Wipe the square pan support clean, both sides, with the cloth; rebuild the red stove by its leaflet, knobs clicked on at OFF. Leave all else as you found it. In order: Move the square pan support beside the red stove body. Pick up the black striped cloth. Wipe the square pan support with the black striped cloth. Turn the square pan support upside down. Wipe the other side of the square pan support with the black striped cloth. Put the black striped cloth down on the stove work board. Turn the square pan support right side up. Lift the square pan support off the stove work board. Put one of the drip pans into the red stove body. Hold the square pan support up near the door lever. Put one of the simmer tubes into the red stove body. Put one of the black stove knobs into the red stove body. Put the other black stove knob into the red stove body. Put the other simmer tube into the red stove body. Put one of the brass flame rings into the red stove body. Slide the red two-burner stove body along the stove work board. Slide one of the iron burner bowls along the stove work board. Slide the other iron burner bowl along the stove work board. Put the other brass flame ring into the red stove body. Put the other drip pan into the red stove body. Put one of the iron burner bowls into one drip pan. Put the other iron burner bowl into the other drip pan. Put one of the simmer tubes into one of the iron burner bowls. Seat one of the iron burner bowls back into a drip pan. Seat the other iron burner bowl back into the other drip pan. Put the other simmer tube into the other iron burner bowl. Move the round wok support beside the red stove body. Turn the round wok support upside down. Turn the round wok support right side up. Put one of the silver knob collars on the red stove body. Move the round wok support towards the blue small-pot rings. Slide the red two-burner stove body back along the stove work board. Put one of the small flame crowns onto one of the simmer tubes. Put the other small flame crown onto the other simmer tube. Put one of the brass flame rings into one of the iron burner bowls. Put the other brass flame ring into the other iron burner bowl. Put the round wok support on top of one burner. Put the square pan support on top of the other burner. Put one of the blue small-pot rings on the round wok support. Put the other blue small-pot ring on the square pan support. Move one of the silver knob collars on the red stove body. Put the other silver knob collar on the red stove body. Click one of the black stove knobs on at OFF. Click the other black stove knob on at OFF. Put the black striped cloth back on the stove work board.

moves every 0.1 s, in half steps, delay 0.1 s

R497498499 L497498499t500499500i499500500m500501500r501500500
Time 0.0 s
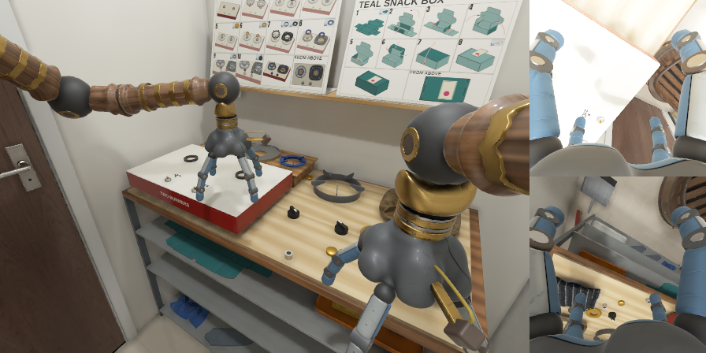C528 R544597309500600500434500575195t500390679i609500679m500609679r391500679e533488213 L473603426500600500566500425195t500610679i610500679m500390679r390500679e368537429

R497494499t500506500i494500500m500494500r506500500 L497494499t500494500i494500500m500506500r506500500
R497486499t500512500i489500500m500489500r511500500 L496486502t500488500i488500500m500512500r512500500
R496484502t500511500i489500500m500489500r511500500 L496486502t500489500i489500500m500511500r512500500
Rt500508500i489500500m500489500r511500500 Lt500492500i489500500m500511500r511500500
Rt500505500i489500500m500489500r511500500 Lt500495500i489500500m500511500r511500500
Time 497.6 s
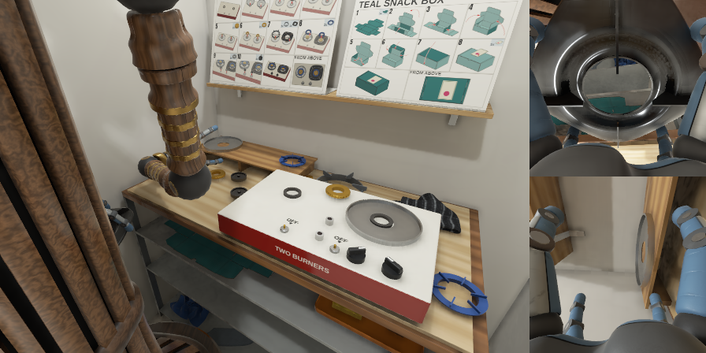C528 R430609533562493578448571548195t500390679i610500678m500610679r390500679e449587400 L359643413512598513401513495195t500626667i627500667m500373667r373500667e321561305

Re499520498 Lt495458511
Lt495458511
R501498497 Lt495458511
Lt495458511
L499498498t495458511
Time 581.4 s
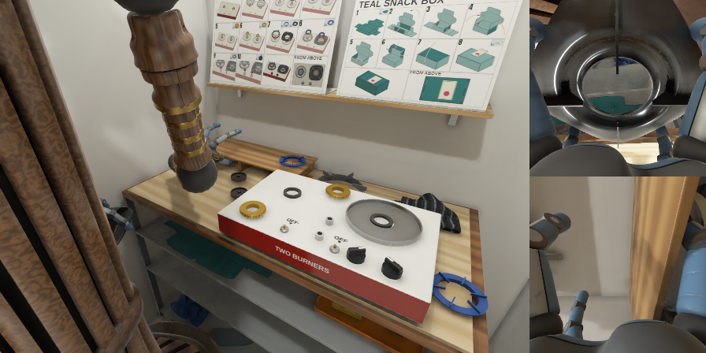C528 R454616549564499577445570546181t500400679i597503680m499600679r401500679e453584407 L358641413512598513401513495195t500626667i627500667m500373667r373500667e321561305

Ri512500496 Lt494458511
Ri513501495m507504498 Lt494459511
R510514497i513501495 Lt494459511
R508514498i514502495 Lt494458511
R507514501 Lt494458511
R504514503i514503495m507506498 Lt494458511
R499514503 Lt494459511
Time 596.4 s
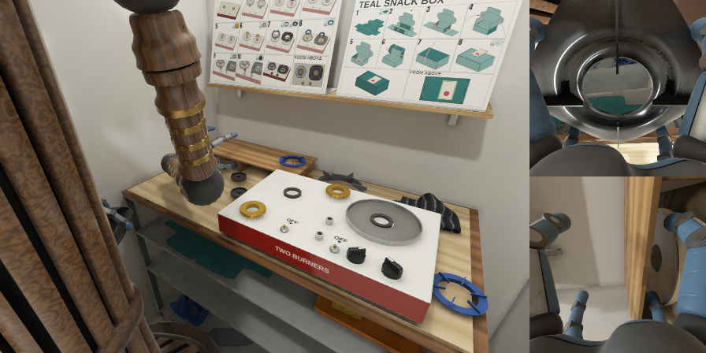C528 R449617540559506580438568540180t500400679i599500679m500599679r401500679e458587396 L358641413512598513401513495195t500626667i627500667m500373667r373500667e321561305

R512510510 Lt494458511
R512510510 Lt494459511
R513510509m510509497 Lt494459511
R513510509 Lt494458511
R511510508 Lt494458511
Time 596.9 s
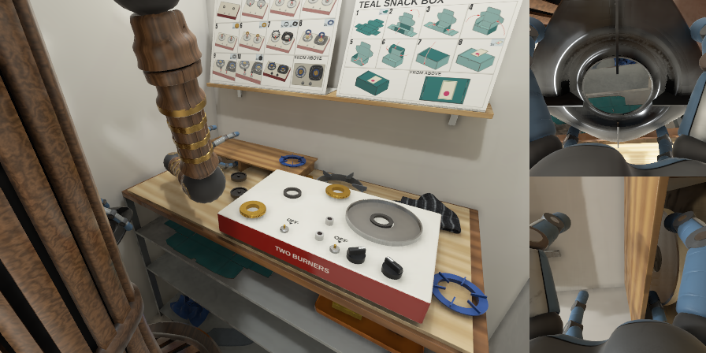C528 R450617542559507580438568540180t500400679i599500679m500600679r401500679e459587398 L358641413512598513401513495195t500626667i627500667m500373667r373500667e321561305

R510510506 Lt494458511
R509510504 Lt494459511
Lt494459511
Ri500502500 Lt494458511
Lt494458511
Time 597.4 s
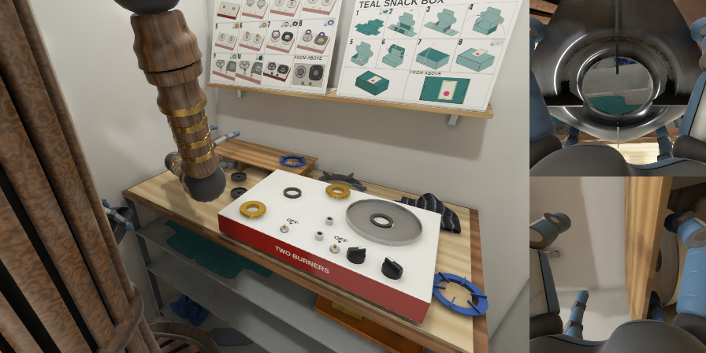C528 R451617543559507580438568539180t500400679i599500679m500600679r401500679e460586399 L358641413512598513401513495195t500626667i627500667m500373667r373500667e321561305

Lt494458511
R507508501i501502500 Lt494459511
R507506501 Lt494459511
R504500500m509508497 Lt494458511
R504494498 Lt494458511
R503490496 Lt494458511
R502490495i499499500m506504498 Lt494459511
R500492496m504502499 Lt494459511
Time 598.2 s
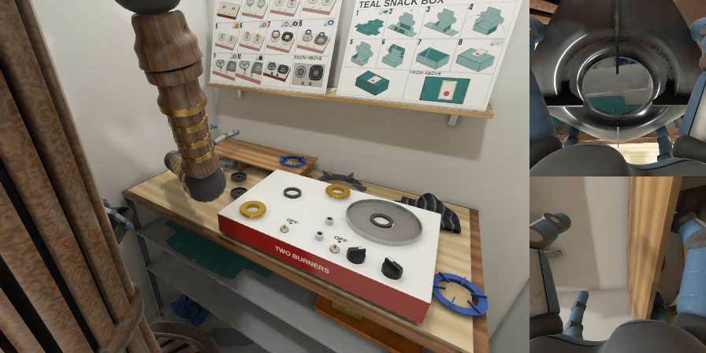C528 R451615543560506580440569540185t500400679i600502679m506605677r401500679e459587399 L359641413512598513401513495195t500626667i627500667m500373667r373500667e321561305

Rm503501499 Lt494458511
Ri500499500m503499500 Lt494458511
Rm501498500 Lt494458511
Rm500498501 Lt494458511
Rm499498501 Lt494458511
Rm498497501 Lt494459511
Rm493497501 Lt494459511
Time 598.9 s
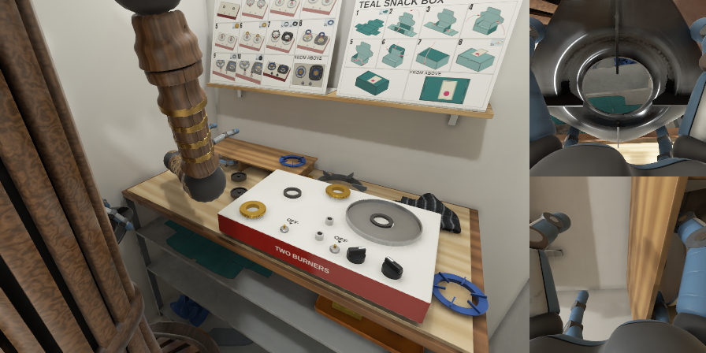C528 R451615543560505580441570540183t500400679i599500679m507602678r401500679e459587399 L359641413512598513401513495195t500626667i627500667m500373667r373500667e321561305

Rm493498501 Lt494458511
Lt494458511
Lt494458511
Lt494458511
Lt494458511
Lt494458511i434500513
Lt494459511
R498498496 Lt494458511
R493498495 Lt494458511
R483498493500502500500 Lt494458511
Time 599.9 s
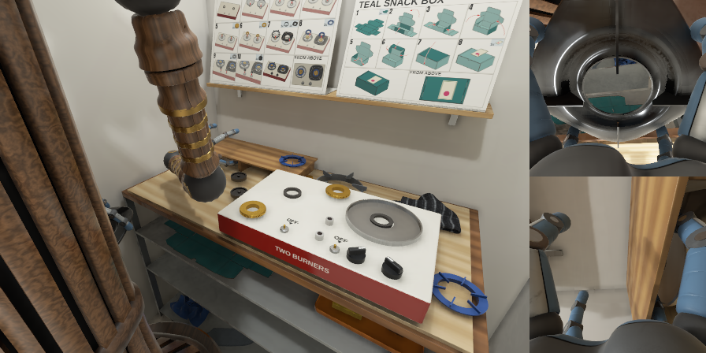C528 R451614543560505580441571540181t500400679i599500679m500600679r401500679e459587399 L359641413512598513401513495195t500626667i627500667m500373667r373500667e321561305

R475498490500504500500 Lt494458511
R469498489500506500500 Lt494458511
R467500488 Lt494458511
R471500488500504500500 Lt494458511
R479498490 Lt494458511
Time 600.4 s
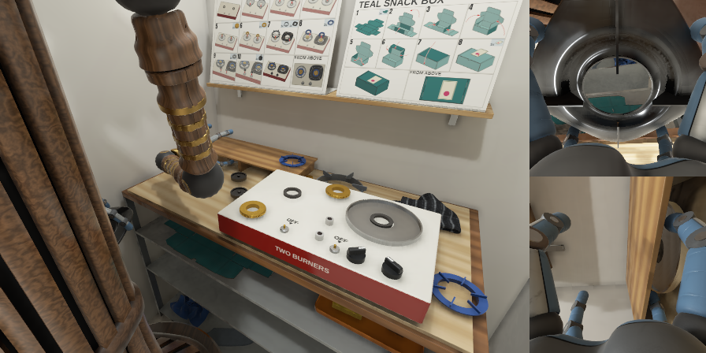C528 R444615540563505578443571541181t500400679i599500679m500600679r401500679e457585402 L359641413512598513401513495195t500626667i627500667m500373667r373500667e321561305

R486502494500502500500 Lt494458511
R495510496 Lt494458511
R501514497 Lt494458511
R502514499 Lt494458511
R502512499 Lt494458511
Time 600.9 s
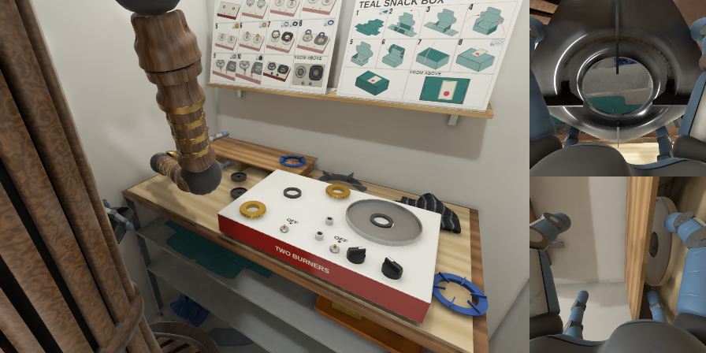C528 R441616539564505577444571543181t500400679i599500679m500600679r401500679e456585405 L358641413512598513401513495195t500626667i627500667m500373667r373500667e321561305

Lt494458511
Lt494458511
R499498498 Lt494458511
Lt494458511
R502498499 Lt494458511
R503498501 Lt494458511
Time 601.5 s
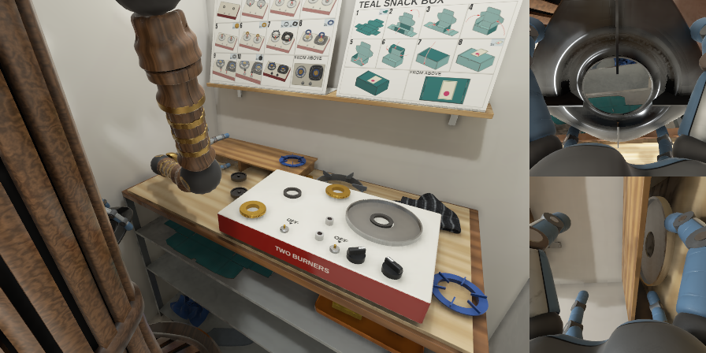C528 R441618539564505577444571542181t500400679i599500679m500600679r401500679e456584406 L358641413512598513401513495195t500626667i627500667m500373667r373500667e321561305

R506498504 Lt494458511
R510498506501500502500 Lt494458511
R514500506 Lt494458511
R518500504 Lt494458511
R521498502 Lt494459511
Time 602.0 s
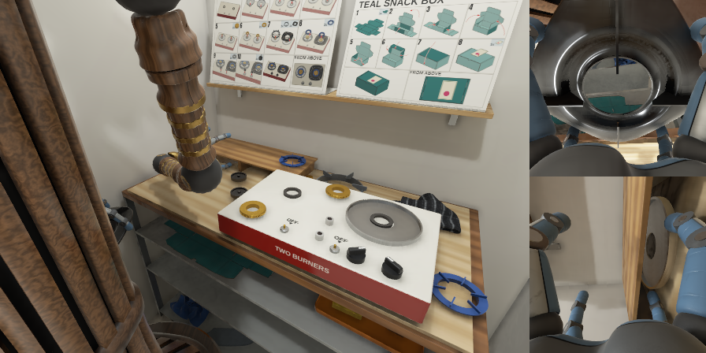C528 R443618541564505577443570543181t500400679i599500679m500600679r401500679e456584406 L358641413512598513401513495195t500626667i627500667m500373667r373500667e321561305

R523498502 Lt494459511
R523498502m500499500 Lt494458511
R521498501e512500501 Lt494458511
R516498501 Lt494458511
R512498501 Lt494458511
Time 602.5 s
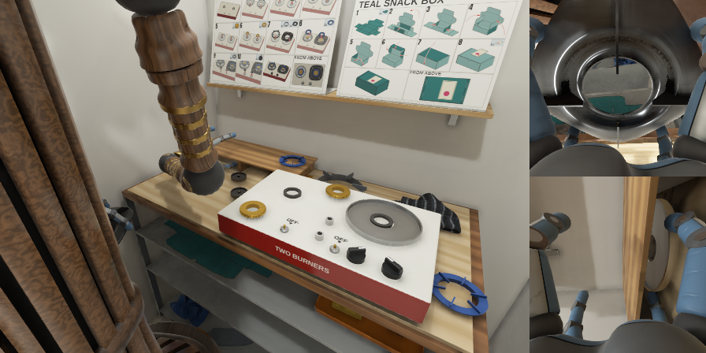C528 R448618542564505577443570543181t500400679i599500679m500600679r401500679e458585405 L358641413512598513401513495195t500626667i627500667m500373667r373500667e321561305

Lt494458511i434499513
Rm501498500 Lt494458511
Rm500499500 Lt494459511
Lt494459511
Lt494458511
R502500499 Lt494458511
Lt494458511
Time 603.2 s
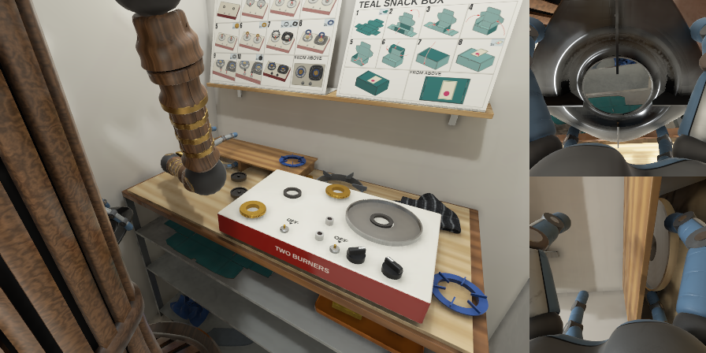C528 R449618542564505577443570543180t500400679i599500679m500599679r401500679e459585405 L359641413512598513401513495195t500626667i627500667m500373667r373500667e321561305

R504498500 Lt494459511
R508498503500498500500 Lt494459511
R509498504500496500500 Lt494458511
R508498503 Lt494458511m501566512
R508498503500498500500m501501500 Lt494458511
